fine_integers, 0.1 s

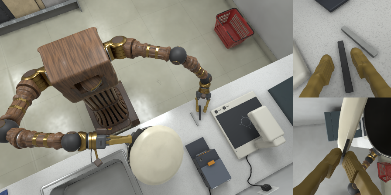R 543 84 1396, 36 91 -22, -37 -8 -93, 4. L 516 574 948, 72 -40 -57, -48 -87 0, 30. Camera 641 109 2177, -27 14 -95, 43 90 1
54308,8361,139632,-16834,6111,-383,423,51649,57445,94803,25117,-6480,13124,3000

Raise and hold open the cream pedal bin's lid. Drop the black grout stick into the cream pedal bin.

54315,8299,139668,-16809,6100,-385,0,51901,57282,92986,25169,-6437,13137,3000
